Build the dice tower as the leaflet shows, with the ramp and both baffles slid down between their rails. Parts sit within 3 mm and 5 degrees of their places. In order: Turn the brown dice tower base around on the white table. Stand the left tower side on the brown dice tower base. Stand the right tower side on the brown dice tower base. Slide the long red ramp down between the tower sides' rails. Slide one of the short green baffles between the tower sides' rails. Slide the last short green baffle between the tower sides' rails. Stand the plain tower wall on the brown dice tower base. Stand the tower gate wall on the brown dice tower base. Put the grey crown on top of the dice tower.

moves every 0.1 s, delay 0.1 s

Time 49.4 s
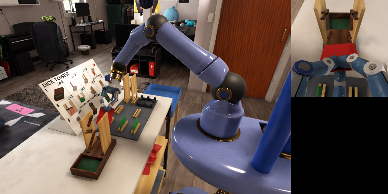C530 R458615420482559421422541548001t500493645i506501644m491506646e514528424

R500500499499501500500
hold
hold
R500500500
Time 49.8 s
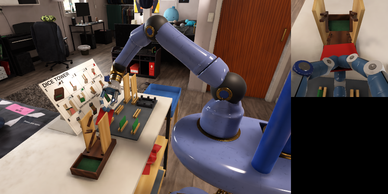C530 R458615419482558421423541548001t500493645i506501644m491506646e514528424

R500501499501501499500
R500501499502502498500
R500501498503503497500
R500502497502503497500
R500503496501502498500
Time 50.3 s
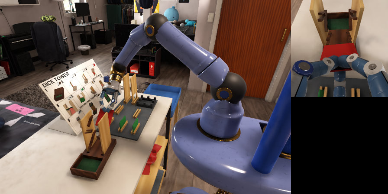C530 R458615419481561423426542552001t500493645i506501644m491506646e514526423

R499503496
R499502496
R499503496
R499503495
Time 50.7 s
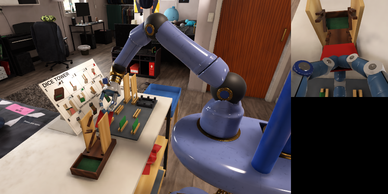C530 R457617417481561423427543553001t500493645i506501644m491506646e513526422

R499503495
R499503496
R499503497
R499504497
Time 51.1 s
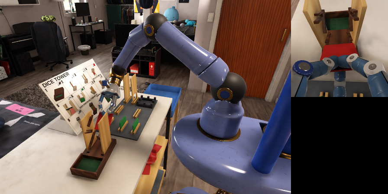C530 R457618415481561423427543553001t500493645i506501644m491506646e513526421

R500504497
R500504496
R499503496
R499503496
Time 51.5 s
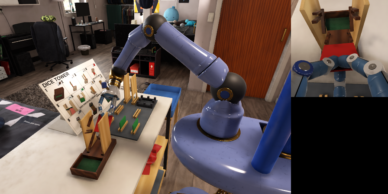C530 R456620413481561423427543553001t500493645i506501644m491506646e512527421

R499503496
R499503496
R499502497
R500501498
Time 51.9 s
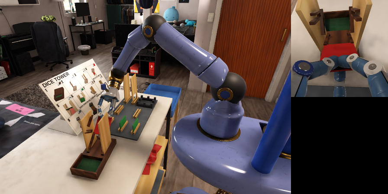C530 R456621412481561423427543553001t500493645i506501644m491506646e512527421

hold
hold
hold
R499502496
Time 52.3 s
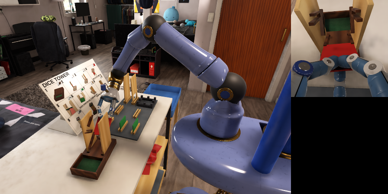C530 R456621411481561423427543553001t500493645i506501644m491506646e512527420

R498506491
R497509487
R497510486
R497509487
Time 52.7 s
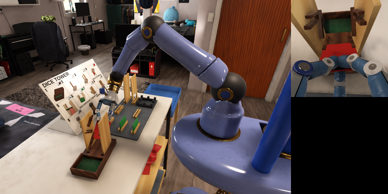C530 R455625406481561423427543553001t500492645i506501644m491506646e510528419

R498507490
R499504495
hold
R500500500
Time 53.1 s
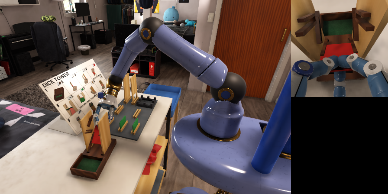C530 R454627404481561423427543553002t500491646i507501645m490506647e509529418

hold
Rt500512493i485494491m518490489
Rt500504498i495498497m506496497
Rt500499500i501500500m499500500
Rt500499500i501501500
Rt500499500i501501500m499501500
Rt500498499i501502499m499501499
Rt500494499i505504500m495503499
Rt500489500i510508501m493504499
Rt500490501i511509502m494503500
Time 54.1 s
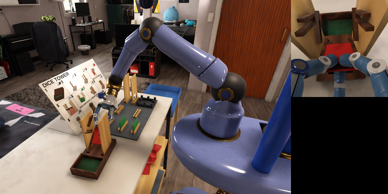C530 R454627404481561423427543553015t500484645i512505645m485509646e509529418

Rt500495501i506506502m497501501
hold
Rt500501500
Ri501501501
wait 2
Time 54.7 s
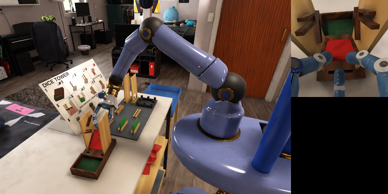C530 R454627404481561423427543553025t500480646i517510646m482510647e509529418

hold
R501497503i502501501
R502494507t500497500i504502501m497502500
R502491510501499500500t500494500i506503500m495503500
R503490512502499501500i504502500
R503491511504497503500
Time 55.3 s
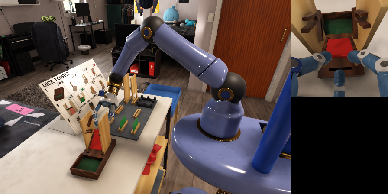C530 R455624407481562424426542553033t500476646i521512647m479512647e511527419

R503492509506494506500
R503491509509491508500
R504490511512489509500
R506490512515486511500
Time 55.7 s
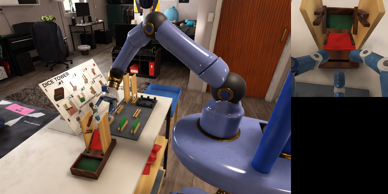C530 R456621412482569429418529549036t500474646i523513647m477513647e514522417

R508490512516483511500
R508490511517482511500
R509491510517481510500
R509492510517480509500
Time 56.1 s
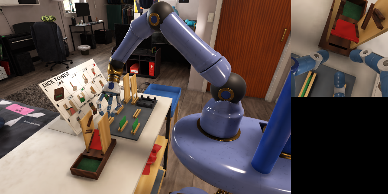C530 R460617417485581444405503530036t500474646i523513647m477513647e518514412

R510494510516479508500e507486484
R510495510516479507500
R510496510516479506500
R511498510516478504500
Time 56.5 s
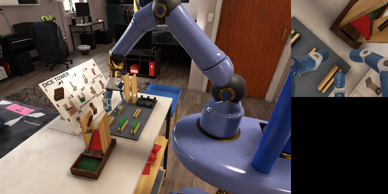C530 R464615422489592461401488498036t500474646i523513647m477513647e522508406

R512500509516478503500
R512503509515478502500
R512506509514477501500
R511509508513479500500
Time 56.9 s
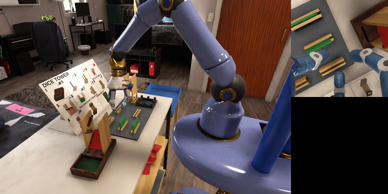C530 R470616427495598480408487462036t500474646i523513647m477513647e525504402

R509510506512481500500
R508510504510484499500
R506510503508488499500
R503508502505492499500
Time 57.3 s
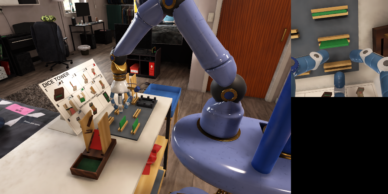C530 R473620430498600495422496438036t500474646i523513647m477513647e525503399

R501505501503496499500
R501503500
R500501499501499500500
hold
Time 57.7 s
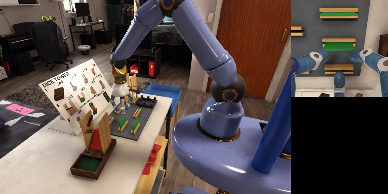C530 R474622430499600499426499433036t500474646i523513647m477513647e524504398

R500499500
R500500500
R500504500
R500509501
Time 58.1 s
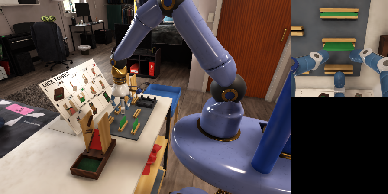C530 R474622430499600500426499433036t500474646i523513647m477513647e524504399

R500517501500500501500
R500523500
R500525500500500501500
R501524500t500502500i497498500m503498500
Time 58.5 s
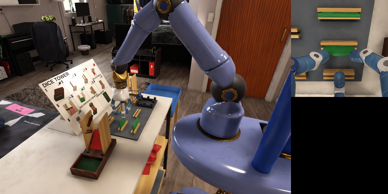C530 R474631430499600500426499432036t500474646i523513647m477513647e519508401

R501518500t500505500i496498500m504498500
R500512500m504498500
Rt500503499i495497498m505497498
Rt500507497i489494495m511494495
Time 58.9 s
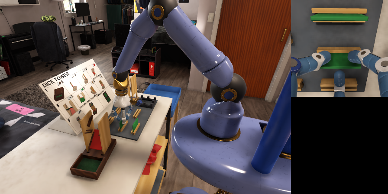C530 R474638430498600500426498433028t500478646i519511647m481511647e517511403

Rt500500501i500499500m500499500
R500500500t500502501i498499501m501499501
Rt500501502m500500503
Rt500504500i497499501
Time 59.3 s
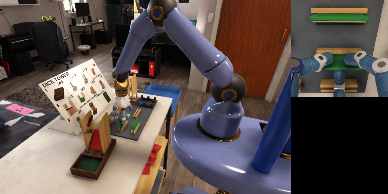C530 R474638430498600500426498433020t500481646i515509646m485509646e517511403

Rt500505500i497498500m504498500
Rt500505500i496498500m505497500
Rt500505500i496497500m505497500
Rt500505500i496498500m505497500
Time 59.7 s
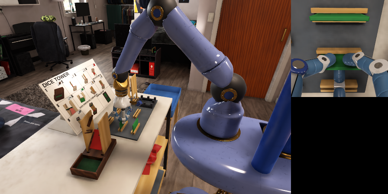C530 R474638430498600500426498433011t500486647i512507646m489506647e517511403

Rt500505500i499500500m501500499
Rt500506500i501501500
Rt500506500
Rt500506496i491495495m512493494
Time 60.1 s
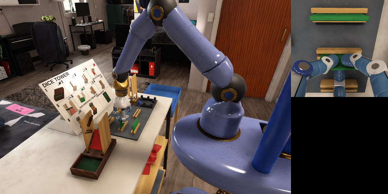C530 R474638430498600500426498433007t500491647i511506647m488507648e517511403

Rt500511492i482490489m521487487
Rt500515489i477487484m527483481
R500497500t500516490i481491488
R500492500t500515491i481491487m524485483
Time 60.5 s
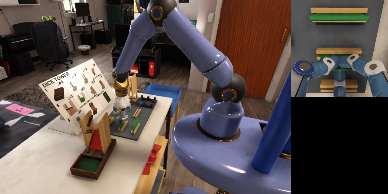C530 R474638430498600500426498433001t500493646i506502644m490506647e517511403

R501487499501499500500
R501482497502498500500
R502477490503495499500
R503471483505491498500t500516490m524486483
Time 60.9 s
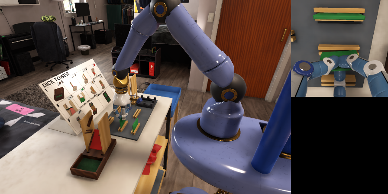C530 R474631429498600502428500431000t500493646i506501644m491506647e521506399

R503466475508486497500
R502462469510482495500
R501460465512479493500
R500460463513478492500
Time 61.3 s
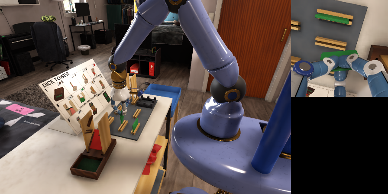C530 R475616418501599514446512417000t500493646i506501644m491506647e531498385

R498462462513477491500
R496465462513477489500
R493469462512477488500e504500476
R490473460512478487500
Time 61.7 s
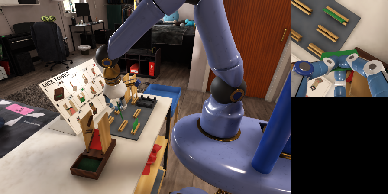C530 R475600403506594534479534408000t500493646i506501644m491506647e537495374

R487477459512478486500
R483481458512478485500
R478487458512479484500
R474493457512480482500
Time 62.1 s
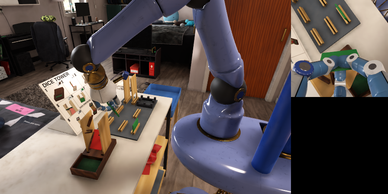C530 R468590386510585552517550415000t500493646i506501644m491507647e531500364

R471501459511482482500
R470511464509484483500
R471521473508485485500
R473530484508487486500
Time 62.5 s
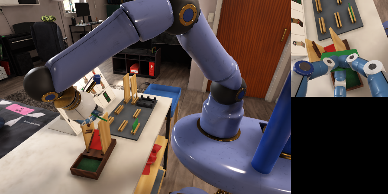C530 R456591370515573567551552432000t500493646i506501644m491507647e515517352

R478534495507489487500
R484535504505491489500
R491529508504493492500
R496520508502496495500
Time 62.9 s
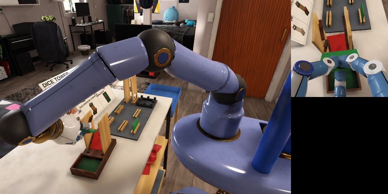C530 R448604368517563576569547445000t500493646i506501644m491507647e506534348

R498510506501498497500
hold
hold
hold
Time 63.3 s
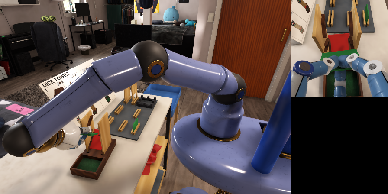C530 R447608370517561577572545448000t500493646i506501644m491507647e505536348

R500501500500500501500
R500502501500502502500
R500502502499503502500
R500502503499503502500
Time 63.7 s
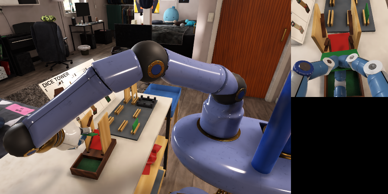C530 R447609371518562577570547446000t500493646i506501644m491507647e504536348

R500502504500502501500
R501503505
R501503505
R501502505
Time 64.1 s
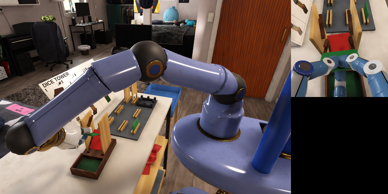C530 R447610373519562576569547445000t500493646i506501644m491507647e504536349

R501503504
R501503504
R501503504
R501503504
